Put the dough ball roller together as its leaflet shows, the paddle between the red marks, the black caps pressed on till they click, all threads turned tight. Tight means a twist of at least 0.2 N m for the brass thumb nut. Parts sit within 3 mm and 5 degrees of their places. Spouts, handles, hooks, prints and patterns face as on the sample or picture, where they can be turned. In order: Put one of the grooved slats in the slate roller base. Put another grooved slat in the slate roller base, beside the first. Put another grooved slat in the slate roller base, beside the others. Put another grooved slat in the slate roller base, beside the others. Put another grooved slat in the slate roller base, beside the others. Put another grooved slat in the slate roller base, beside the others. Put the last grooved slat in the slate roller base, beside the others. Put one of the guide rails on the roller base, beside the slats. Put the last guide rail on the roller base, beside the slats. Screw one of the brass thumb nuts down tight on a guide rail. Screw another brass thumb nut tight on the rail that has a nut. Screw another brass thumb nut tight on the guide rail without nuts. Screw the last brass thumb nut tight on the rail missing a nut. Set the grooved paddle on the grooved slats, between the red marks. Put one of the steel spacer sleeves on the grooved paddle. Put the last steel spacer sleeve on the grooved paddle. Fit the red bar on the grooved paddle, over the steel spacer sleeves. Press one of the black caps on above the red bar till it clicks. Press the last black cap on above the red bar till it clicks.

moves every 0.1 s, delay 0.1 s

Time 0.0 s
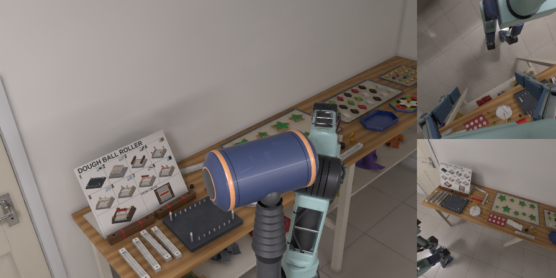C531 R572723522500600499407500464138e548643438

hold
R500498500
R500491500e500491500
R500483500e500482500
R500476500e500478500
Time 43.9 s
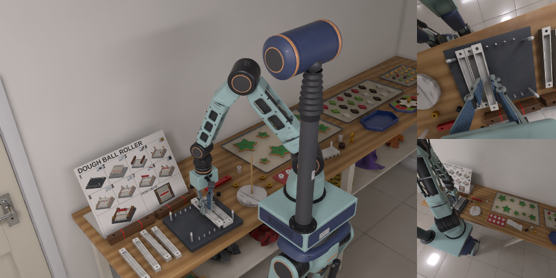C531 R481785583500600500419500442023e518638564

R500507500
R500506500
hold
hold
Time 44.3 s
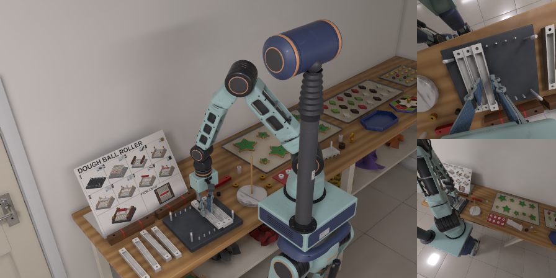C531 R481788583500600500419500442023e516640565

R499501500500500500510
hold
hold
hold
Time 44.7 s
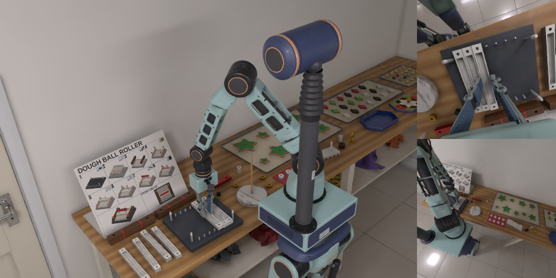C531 R480788583500600500419500442028e516640565

R501501500
hold
hold
R498492498
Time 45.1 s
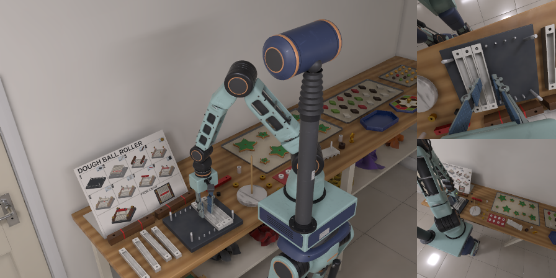C531 R480788583500600500419500442032e516640565

R493483493
R480480482
R466483471500499500500
R456489463
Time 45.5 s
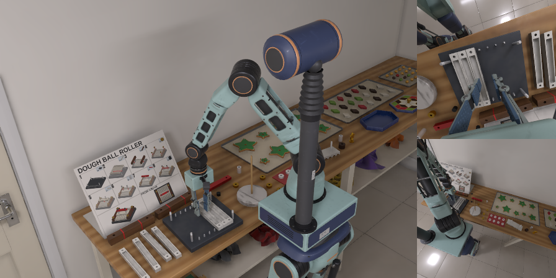C531 R474781578500600500419500442033e519638561

R452495460500499500500
R451498459
R451499459500499501503
R451499458500498501500
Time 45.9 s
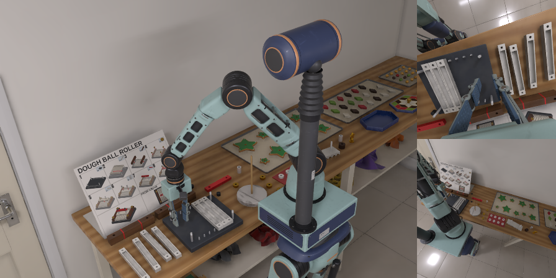C531 R454779561501600500420501441033e512643551

R452500459
R451501458499499501500
R451503459499499501500
R454506462e477535481
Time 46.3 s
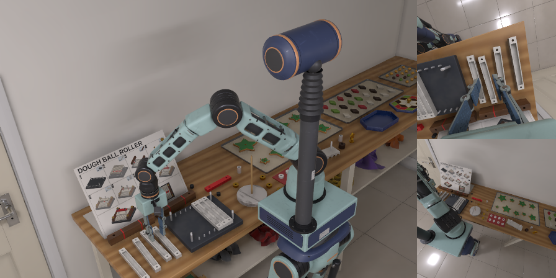C531 R433780543501600501421501439036e503653542

R458509465500499501500
R467514472
R476518480499499501500
R486517490
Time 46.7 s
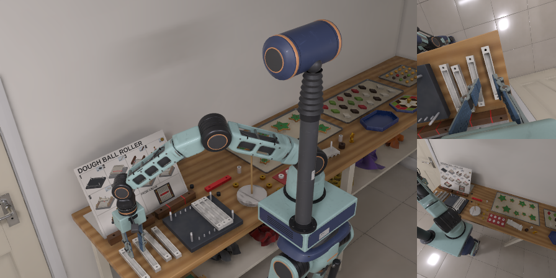C531 R417784529501600501421501438036e493669535

R493513496
R498507499
hold
hold
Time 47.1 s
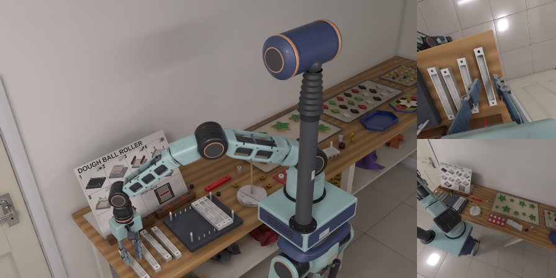C531 R414789527500600500422500438036e490676534

hold
hold
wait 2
R499508503500501500500
R498516506
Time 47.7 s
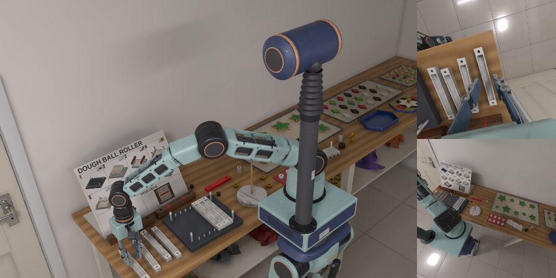C531 R414789527500600500422500438036e490675534

R498518505
R499514502
R500507500
hold
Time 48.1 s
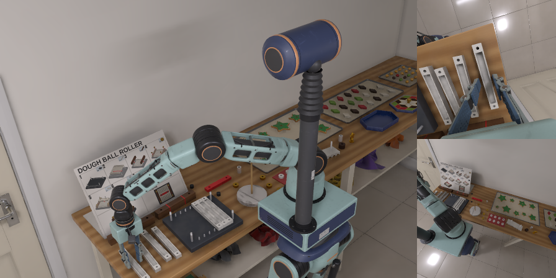C531 R414796529500600500421500439036e488679535

hold
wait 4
R500500500500500500474
hold
hold
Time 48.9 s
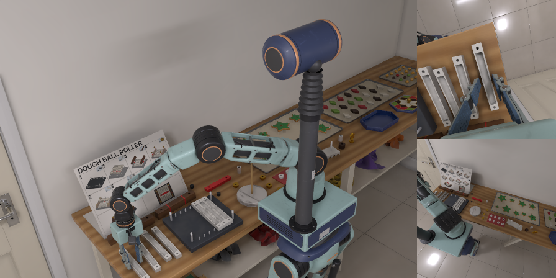C531 R414796529500600500421500438036e488680535

hold
hold
hold
hold
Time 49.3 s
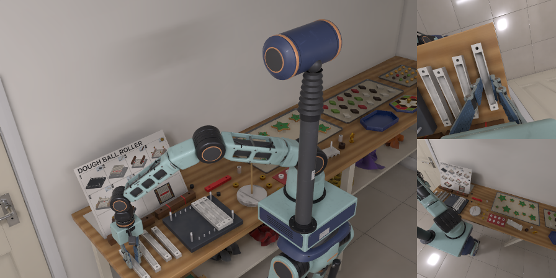C531 R414796529500600500421500438023e488680535

hold
R500491500
R501481501
R507468505
R515461512
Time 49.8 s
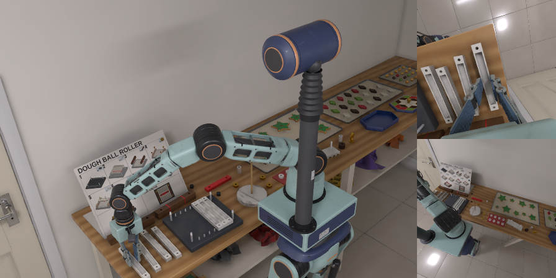C531 R414792529500600500421500438023e489677535

R523461519500501500500
R529467524
R528476523
R525483520501501499500
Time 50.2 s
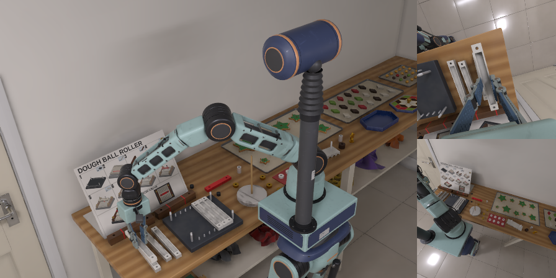C531 R423777536499600500421499439023e498660538

R525487520
R527488522
R536487530500501499500
R542488536
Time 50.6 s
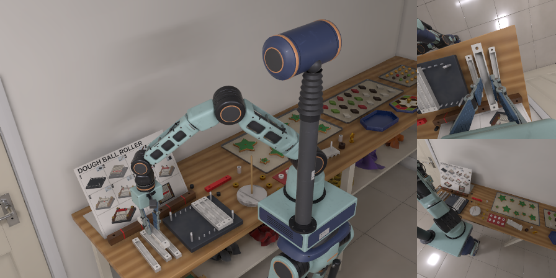C531 R434770545499600500420500440023e506649542

R545491537500501499500e527476514
R543496535
R535500528
R528503524500501499500
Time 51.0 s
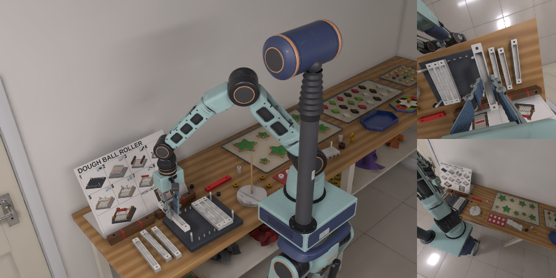C531 R453766561499600500419499441023e518638549

R526505521
R527508521
R530515525501501500500
R532524527
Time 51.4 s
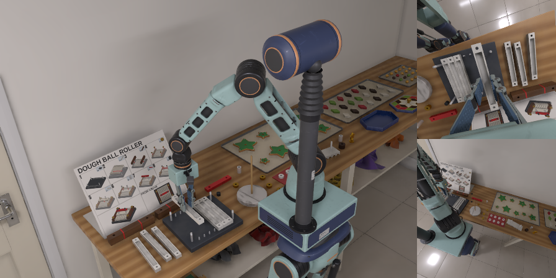C531 R465768570500600500419500441023e523635554

R525529521
R515529512
R506524505
R502516501
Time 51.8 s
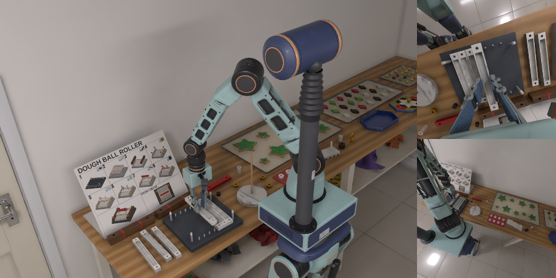C531 R475780579500600500418500442023e520637560

R500507500
R500502500
hold
hold
hold
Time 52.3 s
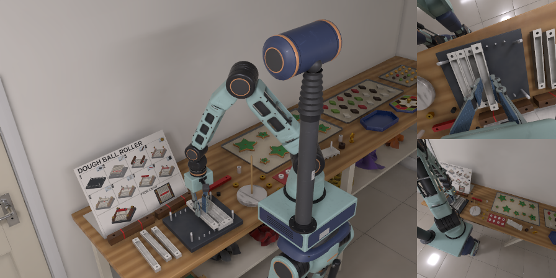C531 R476784580500600500419500442023e517639561

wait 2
R499502500
R499504500
R499506500
R500506500
R500506500
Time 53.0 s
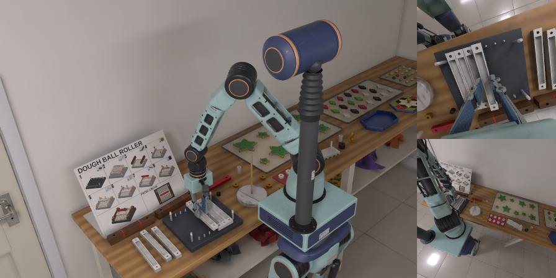C531 R475786580500600500419500442023e516640561

R500506500
hold
hold
hold
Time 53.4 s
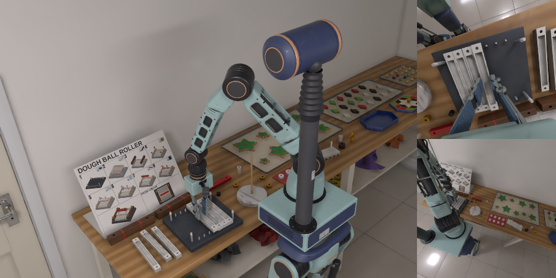C531 R476788580500600500419501442023e514641561

R500501500500500500510
hold
hold
hold
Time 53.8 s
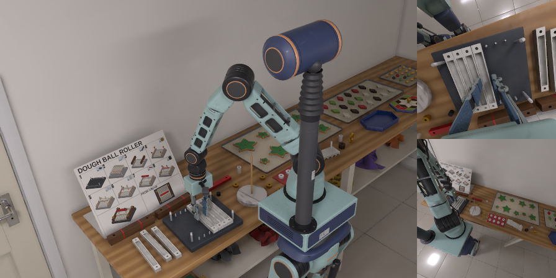C531 R475788579501600500419501442033e514641561

hold
R500501500
hold
hold
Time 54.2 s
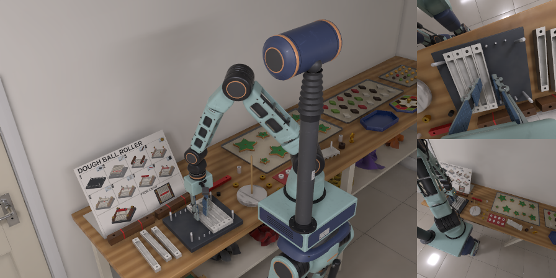C531 R475788579500600500419501442032e514641561

hold
R497491498
R491482493
R476479481500501501500
R461484470
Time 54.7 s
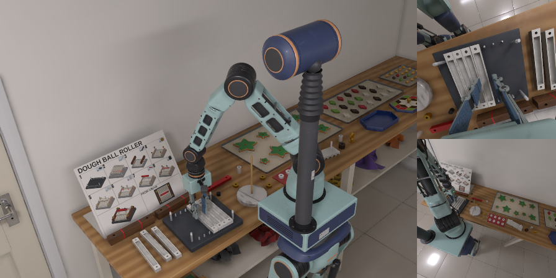C531 R474784578500600500419500442033e516639560

R450490463
R446495460500501499503
R445498459e476523475
R446501459499501501504e476526476
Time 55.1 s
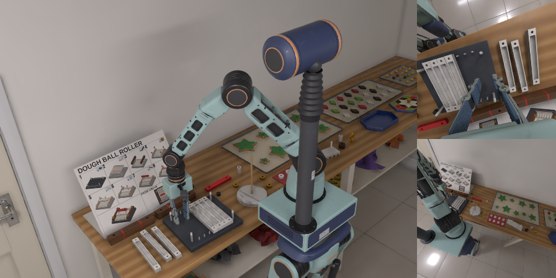C531 R454779564501600501418501443033e511644550

R448504460
R452507465
R460512471
R471517478500501501500
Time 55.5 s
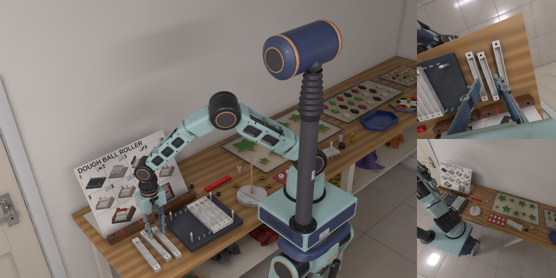C531 R432781547501600500417501444037e500656541

R483517488
R492513495499500501500
R498508499
hold
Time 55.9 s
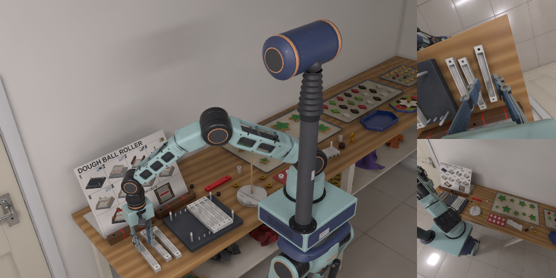C531 R423788540501600500417501445037e494666538

hold
hold
hold
hold
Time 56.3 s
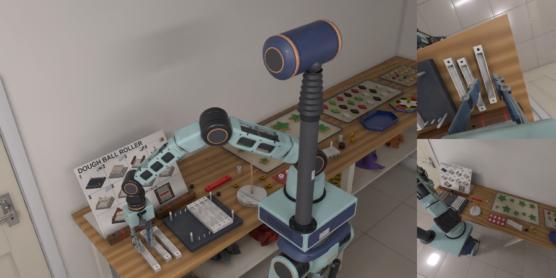C531 R423788540500600500417500445037e494666538

hold
R500509501
R500518501
R500520501
R500515500
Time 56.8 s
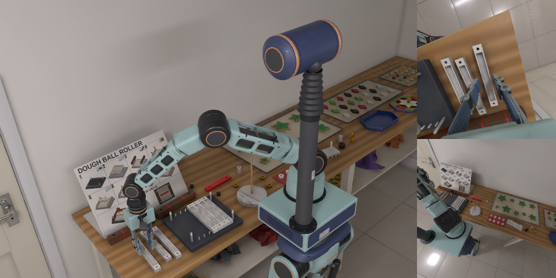C531 R423793541500600500417500445037e493668538

R500508500
hold
hold
hold
hold
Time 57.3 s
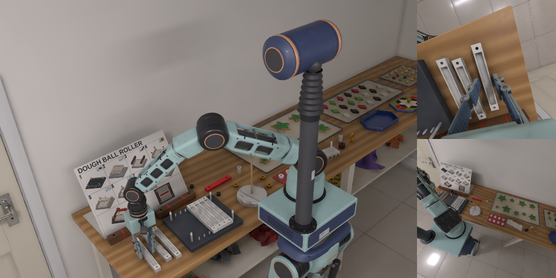C531 R423796541500600500417500445037e492671538

hold
hold
R500500500501500500473
hold
R500500500500500500500
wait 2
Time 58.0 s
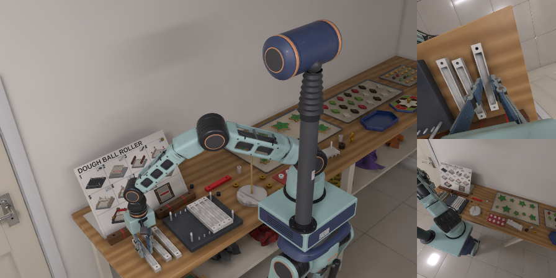C531 R423796541500600500417500444023e492671538

hold
hold
hold
R500491500
R501481501
